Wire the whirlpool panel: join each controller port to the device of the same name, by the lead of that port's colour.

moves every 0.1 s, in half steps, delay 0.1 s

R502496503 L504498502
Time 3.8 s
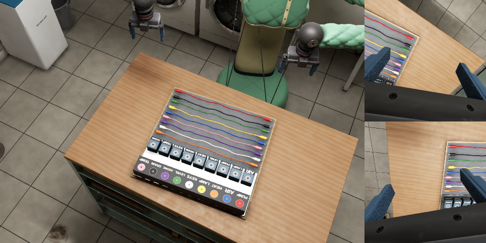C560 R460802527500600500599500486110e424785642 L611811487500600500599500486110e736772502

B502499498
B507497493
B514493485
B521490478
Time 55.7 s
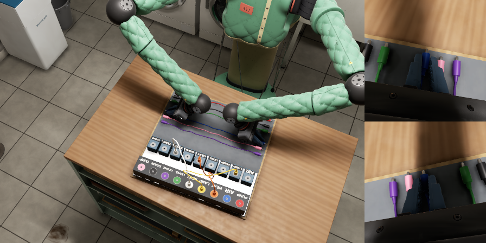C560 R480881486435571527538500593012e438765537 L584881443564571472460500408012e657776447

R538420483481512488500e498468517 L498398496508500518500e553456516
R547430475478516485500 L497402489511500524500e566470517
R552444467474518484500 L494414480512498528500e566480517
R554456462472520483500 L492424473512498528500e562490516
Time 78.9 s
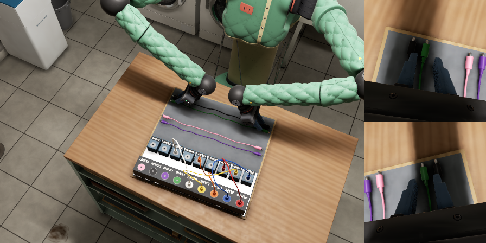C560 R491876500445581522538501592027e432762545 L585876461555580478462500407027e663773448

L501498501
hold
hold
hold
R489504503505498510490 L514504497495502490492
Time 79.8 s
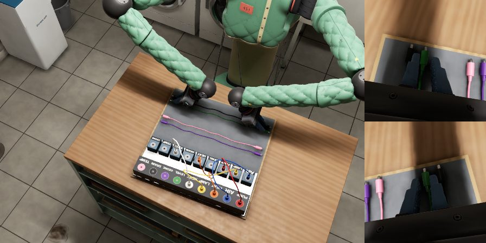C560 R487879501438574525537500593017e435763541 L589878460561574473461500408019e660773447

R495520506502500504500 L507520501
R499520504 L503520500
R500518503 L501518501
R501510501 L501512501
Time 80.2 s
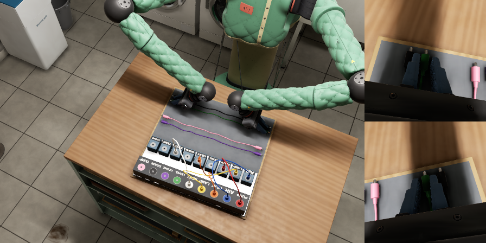C560 R485883502435571526537500593017e436766539 L590882459565571472461499408019e658776447

L500502503500500500500
R501502501500500500483 L500502503500500500481
hold
hold
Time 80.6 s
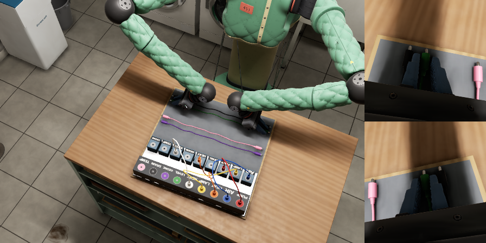C560 R485883502434570526537500593017e437766538 L590883459565570472460500408019e657777446

hold
hold
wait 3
R500482500 L499490501
R500458500498500496500e496474516 L496474502499498504500
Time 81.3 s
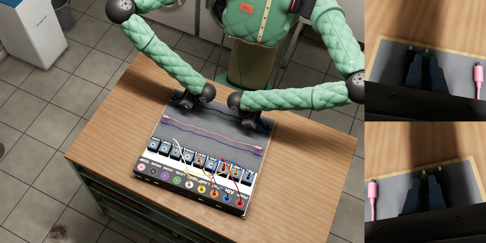C560 R486883502434570527537500593012e436766538 L590883459565570472461500408012e657777447

R501428499495500493500 L492452503499496507500
R501408499495500490500 L490438507498494511500
R498396490494500483500 L485434508495488520500e529470510
R494396480491500478500 L478434504494484527500
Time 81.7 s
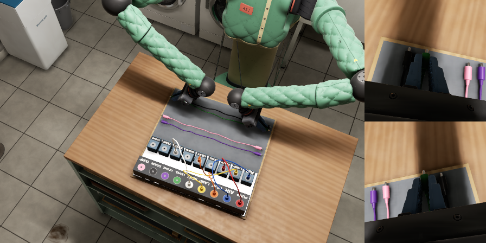C560 R485871501437574525537500593012e434758545 L589876459562573473463497407012e661773448

R492406471489500474500 L473442497494482530500
R489418462489500471500e466484566 L470450491493480531500
R487428452487500469500 L467458489493480534500
R485434445487500469500 L464460486493480534500
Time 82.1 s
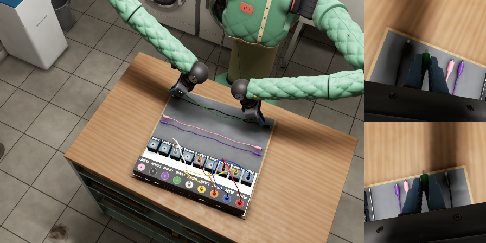C560 R484852495452586519537500593012e426751562 L583864459549584476477486404012e670767450

R483440441489500471500 L464466483493480534500
R483446436488500472500 L461468480491480533500
R484454428486500471500e485522511 L458472478493480534500
R484462426487500469500e489524500 L457476476493482534500
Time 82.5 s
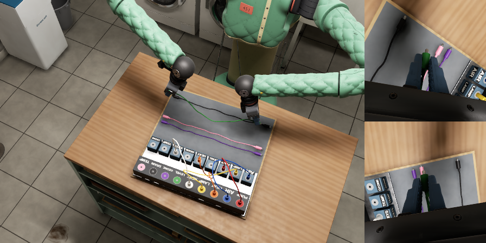C560 R480839482472595511537500593012e420752572 L575857455531592477496477403012e678767452

R483468421487500469500e493530490 L456480471493482534500
R482472416487500469500e495534482 L455482469493480534500
R485480416486500471500e499536475 L455486469491480533500
R487484414486500471500e501542466 L455488466491480533500
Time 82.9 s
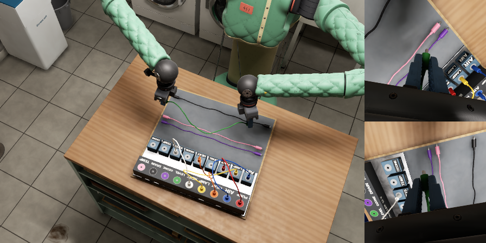C560 R476833465494600503537499593012e417757573 L566853449511596476515474405012e682769452

R489492414486502471500e503546462 L455490466493482534500
R492494411487502469500e507548454 L453490465493482534500
R494500410487500469500e511552447 L455494464493480534500
R495506411486500471500e512556446 L455498464492480536500
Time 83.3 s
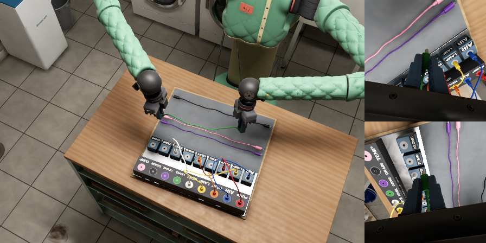C560 R473831444518598493538499593012e417767566 L554851441490595470537476410012e684775452

R501512411485500469500e515560443 L455500461492480536500
R505516412485500469500e517564443 L456500462492480536500
R509522416487500469500e523570437 L456502462491480533500
R514526420487500469500e526576434 L456504462491480533500
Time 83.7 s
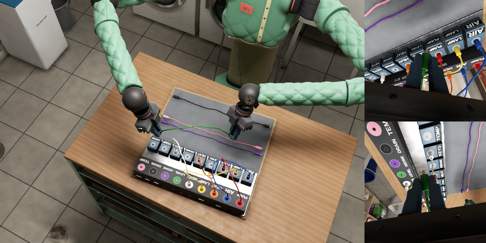C560 R472833428536592485537500593012e419775559 L546851433474589463553481417012e685780451

R518534421486500471500e529578437 L456508462493482534500
R525542420486500471500 L455512461492482536500
R535552424489502474500 L453518457493482531500e471554487
R544560429491502478500 L454522455494484527500e468550487
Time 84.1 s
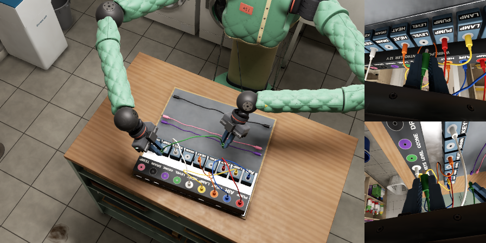C560 R475840410555580478537500593012e423789548 L536853425460579454567492427012e683789450

R549564444492500482500 L457526461495488520500
R545562463495500490500 L469530469495494512500
R542552478 L478526480497498506500
R535542489499500499500e533538465 L488524489
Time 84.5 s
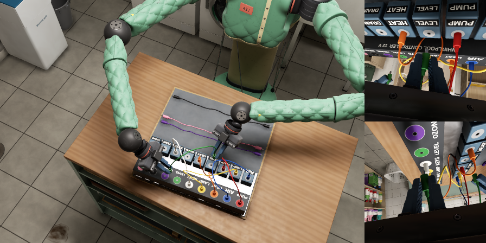C560 R485855397565571474538500593012e431804537 L526860415453571448574500433012e677798447

R524532498e526526472 L494520495e481518494
R516524501 L499516499
L499506501
R503504503
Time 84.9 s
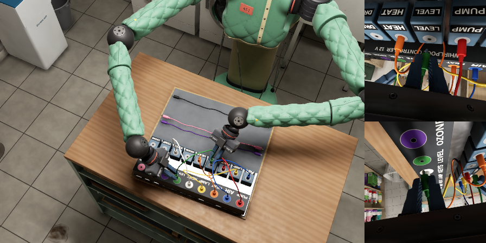C560 R489862396565571473537500593012e432806536 L525864414452571448574500433012e676800447

hold
L501496501
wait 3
R500494503
hold
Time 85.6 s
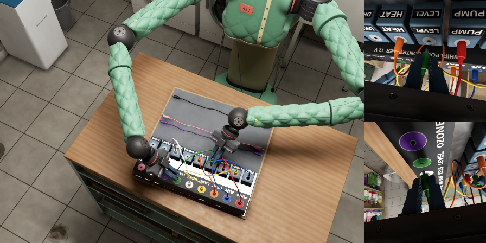C560 R489862396565571473538500593012e432806536 L525865414452571448574500433012e676800447

hold
hold
R503504503 L501506501
R503514503 L500514500
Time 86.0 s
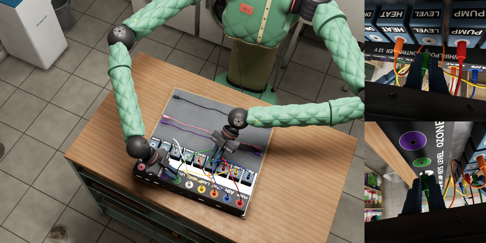C560 R489862396565571473538500593012e432806536 L525865414452571448574500433012e676800447

R501518501 L499518501
R500516500 L500518503
R501516501 L502518504
R502518504 L503518503
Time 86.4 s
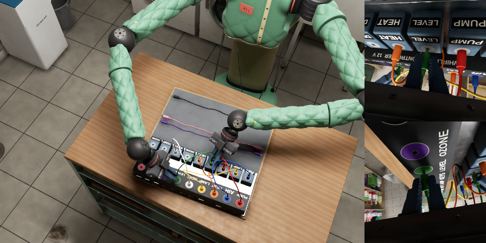C560 R489866396565571473538500593012e433808536 L525869413452570447574500433012e675803447

R502524504 L501526501e479514497
R503526503 L500530500e481512497
R503524503 L499526501503500497500e481512497
Le486516498
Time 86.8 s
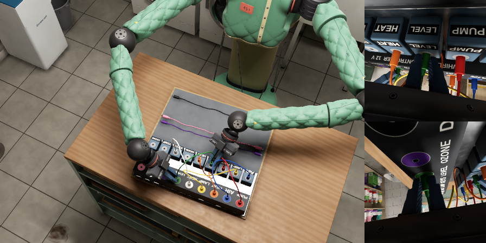C560 R489868396566570472538501593012e433811536 L525871414452569446574500433012e675804447

hold
hold
R503508503 L500508503
R502500504503500503515 L500500503503500497515
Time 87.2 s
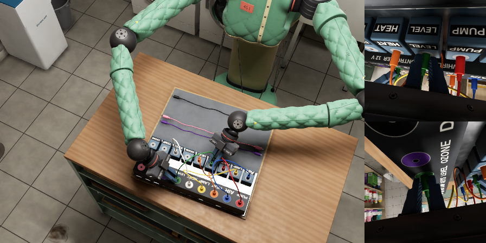C560 R489868396566570472538501593012e433811535 L525871414452569446574500433012e675805447

R502498504 L500498503
hold
hold
R500488508 L506490508
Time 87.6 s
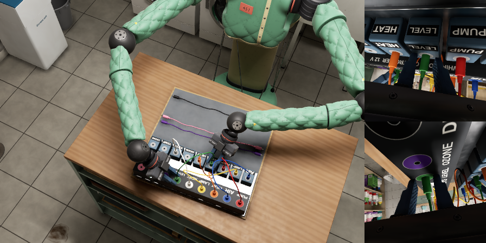C560 R489869396565571473538500593027e433810536 L525872413453570447574500433027e675805447

R491476510 L510484512
R476462514 L516476518
R463442523e493482505 L522466526
R458428534500500503500e485468513 L531460531501502496500e518476501
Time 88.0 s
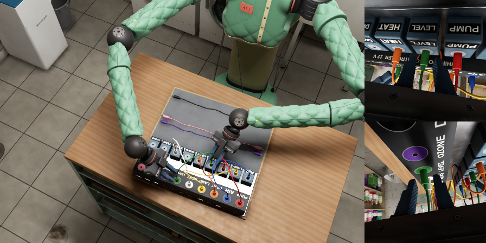C560 R486863398565571473538500593027e431808537 L527868416453570447574500433027e677803447

R459418547505500510500e480452522 L537456534502508489500e520458505
R467416557508500518500 L542454534505514480500
R477430560510500525500 L541462529506518473500
R484444559512500528500 L538470524507522469500
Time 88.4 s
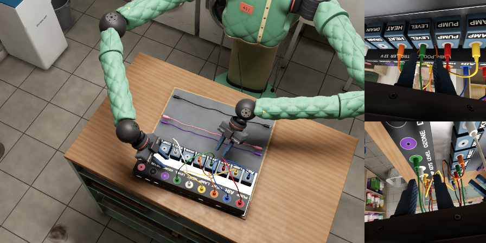C560 R478847408559577476538500592027e424796546 L535859422456576452569494428027e683795449

R490458558512500528500e500436508 L536480520509522467500
R492466556512500528500 L537482515509522467500
R497470560513498531500 L537484515509522467500
R498474564513498531500 L539484517507522466500
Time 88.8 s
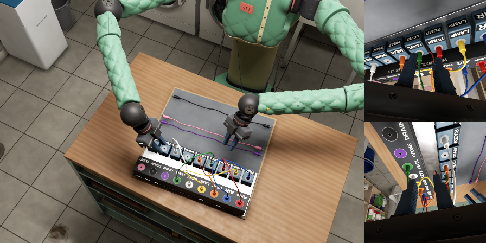C560 R475839421539591484538500593027e421778553 L544855426470588464552483416027e685782451

R498478567513500531500e507452504 L539486517506520467500
R500484568514500529500e509452505 L540488515509520467500
R504490569514500529500 L540492513509522467500
R506496568511500529500 L540494510509522467500
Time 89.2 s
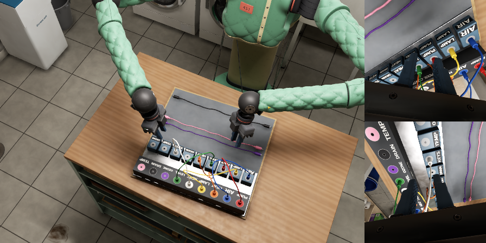C560 R475836435519598492538500592027e421767558 L552853429487595472534478409027e683775451

R507502566511500529500 L540498510507522466500e473478497
R505506565514500529500 L540500510507522469500
R505512565514500529500e516472488 L540502510507522469500
R508518565513500531500e519472485 L540506510506522467500
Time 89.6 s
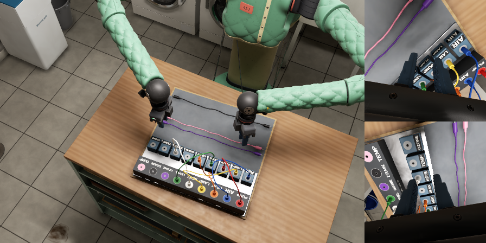C560 R476838448498600501538500592027e422760561 L560854431506597478513477403027e681770452

R508522559511500529500e520476481 L536510508506520467500
R509530558514500529500 L534512507507520466500
R508534553514500529500 L533518506509522467500
R508540548512500528500 L528522505507522469500
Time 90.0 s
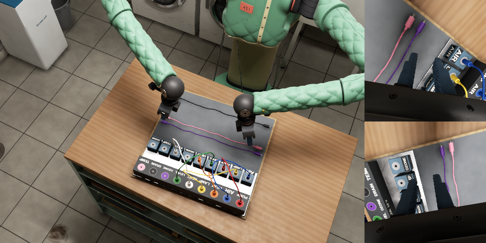C560 R478844460477597509538500593027e425755558 L567857432525595480493482402027e675768451

R506544544512500528500 L526526505507522469500
R507548539511500529500e536500446 L521526503506522467500
R507554534511500529500e541506437 L519530503506520467500
R505558530512500528500e541516435 L516534504507520469500
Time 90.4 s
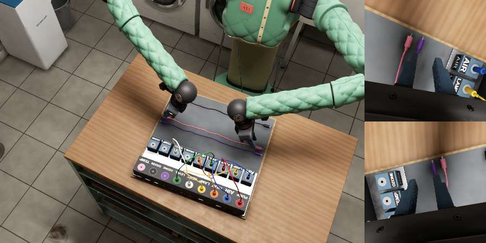C560 R479853467460590516538501593027e429753553 L571862432541589480476489404027e669768450

R504568525511500524500e537530436 L511540502506518473500
R504570517508500518500e534536439 L507542501503514479500
R503564511505500513500e525542449 L504538501504508487500
R502552507e514542464 L503532503501504493500
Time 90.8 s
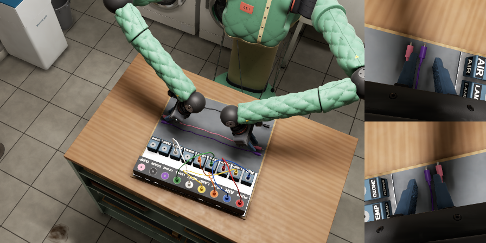C560 R479868471446581522538500593027e436756542 L573871432554581478464498407027e659770448

R502540504500500503500e503546476 L503522503500502497500
R500526503e499542483 L500514503
R500512503e497534489 L500506503
R501502501e501520490
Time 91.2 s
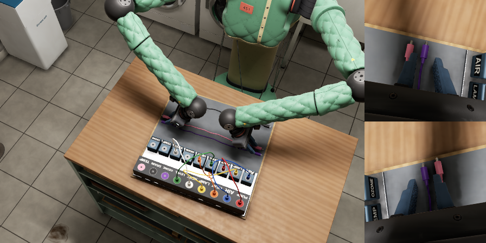C560 R479876471445580522538500593027e437764538 L573876432555580477463500407027e656773447

hold
hold
R490510505503498508493 L511512497495502493493
R479524508506498514500 L521526492494502486500
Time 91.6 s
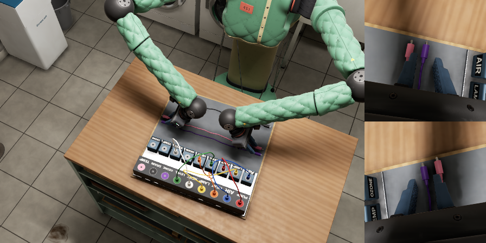C560 R479877472443579523537500593026e437764537 L574877432556579476462499407027e655773447

R478532509506498517500 L525532490494502483500
R481528509506500514500 L521526492494500486500e466516496
R488520508503500511500 L515518498495500490500
R492512506502500507500 L508510500497500494500
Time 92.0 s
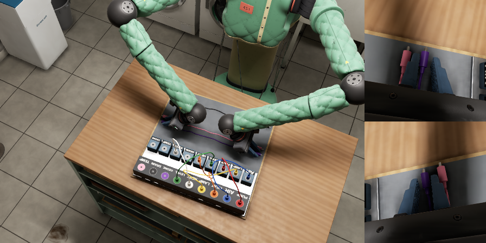C560 R474883473435572526537500593020e440767533 L578883430564572473462500408020e651775446

R499504504 L504504501
hold
L504504501500500500500
R500502503500500500480 L504504501500500500480
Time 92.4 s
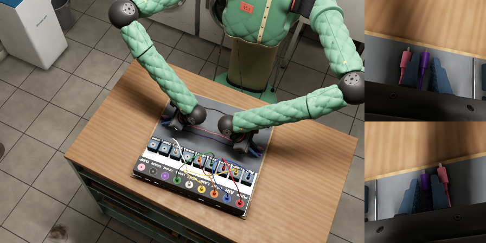C560 R474883473434571526537500593020e440768533 L578883430565571472462499408020e650776446

hold
hold
hold
hold
hold
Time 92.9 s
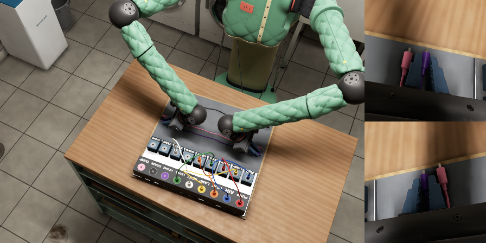C560 R474883473434571526537500593012e441768532 L579883431565571473462500408012e650776446

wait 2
R499482501 L500486500
R499460501500500497500e496484510 L496466502499500504500
R500430500497500492500e488468525 L486438506498496509500
R501412501495500487500e484458535 L478424515496492513500
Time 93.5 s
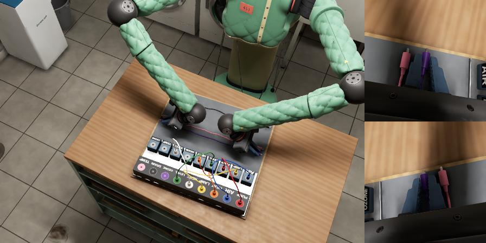C560 R474879473435572526537499593012e440766534 L578880430564572473462499408012e651774446

R500400497492500482500 L463422520495486520500
R498406493489500476500 L451430520494484527500
R494414483489500471500 L443442518493482531500e503490503
R492428479489500471500 L441456517494480533500e499494501
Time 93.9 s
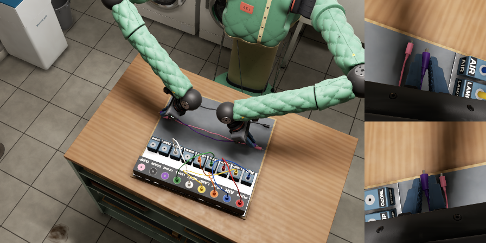C560 R473857471449584520537500593012e431755550 L568863434552582476474488404012e655767448

R492436476489500471500 L438466517494480533500
R492436473489500471500 L437470518494480533500
R489438468488500472500e476508532 L434472521493482531500
R489440462488502472500e481510523 L430474520491482533500
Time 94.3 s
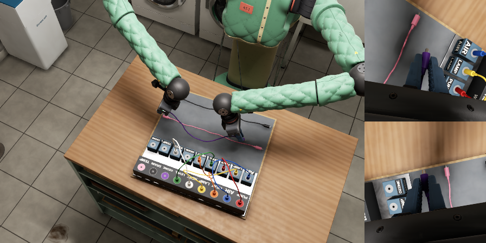C560 R471846466465593514537500593012e425755558 L556858437538590478490481402012e656766448

R488446459489500471500e485518513 L429478518493482534500
R488454454487500469500e488524508 L430482517494482533500
R487460447486500471500 L426482516493480534500
R486464444488500472500 L424484514493480534500
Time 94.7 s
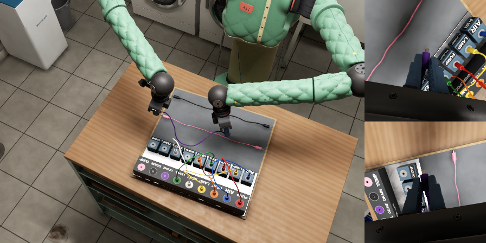C560 R468836456486599506537500593012e421756565 L540854441519595477508475403012e653767448

R488470440489500471500 L424488514493482534500e470520494
R490476437487500469500 L423488513491482533500e463514496
R490482437486500471500 L423488513491482533500
R490490437488500472500 L423490513493480534500
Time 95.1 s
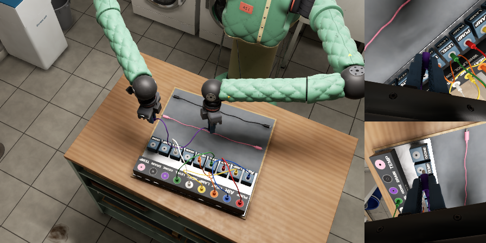C560 R465830442510599496537500593012e419764564 L522851444497596472530474408012e646770447

R493496434488502472500e508548459 L423494510493480534500
R499502431486502471500e511548456 L422496507493482534500
R502510433486500471500e512554454 L424496506493482534500
R504516436487500469500e514564453 L422498507493482534500
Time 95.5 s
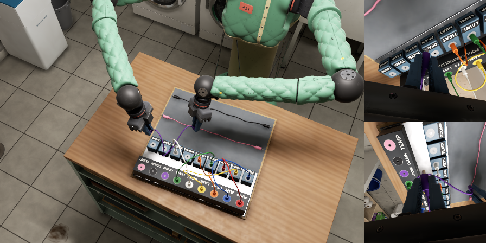C560 R463831429528595489538500593012e419770560 L507851445481592467546478414012e641773447

R507522439489500471500e516568453 L422500505493482531500
R510526439488500472500e519572450 L421500503491482533500
R516534444486500471500e519578450 L422504499491480533500
R522540447486502471500e521576454 L423508495493482534500
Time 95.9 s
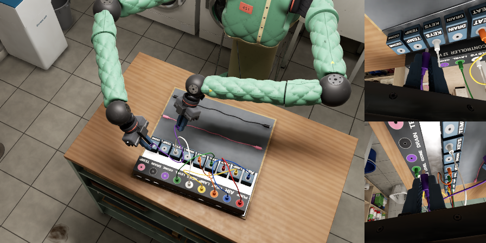C560 R464836416547586481537500593012e421781553 L490851445466584458561486422012e632779446

R529550448488502472500 L417512489493482531500
R536558449490500475500 L413518485493484529500e425560507
R538564462492500482500 L423526483494488521500e428554510
R537562472494500489500 L436530481496492516500e442552509
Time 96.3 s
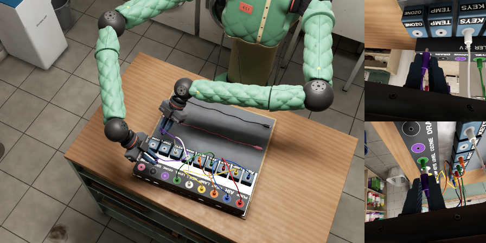C560 R470848405563574475537499593012e424795547 L472855443455574450572497431012e620788447

R533554485497500494500 L455532483498496509500e454546509
R528542490 L474530487
R520532496 L491526492
R514520499 L498516496
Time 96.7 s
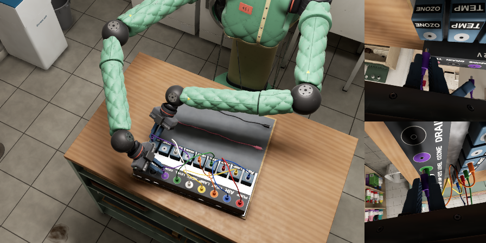C560 R476859401566571474537500593012e427804543 L463863439453571448574500433012e612795448

R509510502 L501510501
hold
R501496501 L501498501
hold
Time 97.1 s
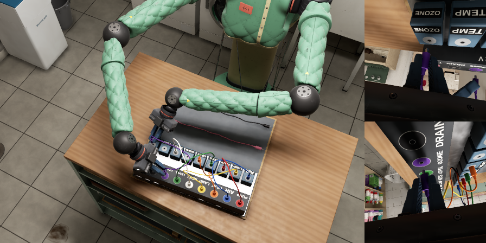C560 R477862401566571474537500593012e427806542 L462865439452571447574500433012e611797449

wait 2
R504496501 L504496501
L507496501
R504496501
hold
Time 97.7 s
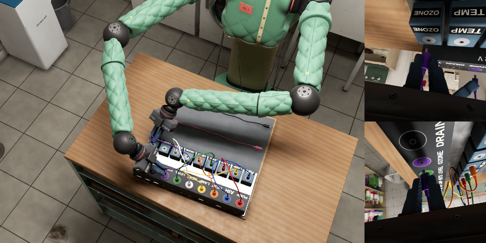C560 R477862401566571474537500593012e427806542 L463865439453571447574500433012e611797448

hold
hold
R503504503 L501504501
R503512503497502500500 L500514503
R503516500e515522484 L501518501
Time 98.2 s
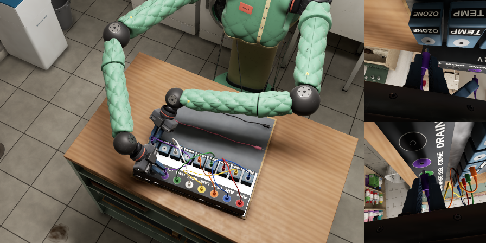C560 R477863401566571474537500593012e427807542 L463865439453571447574500433012e611798448

R501516501e516518480 L501518501
R504516501e519520477 L503516500
R503520503e518526481 L503518503
R504524501e519526479 L504522501
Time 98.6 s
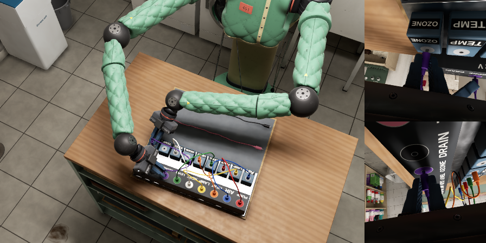C560 R477866401565570472538501592012e427808542 L463869439452570447574500433012e611800449

R504526501 L501528501
R504520501 L501526501
hold
hold
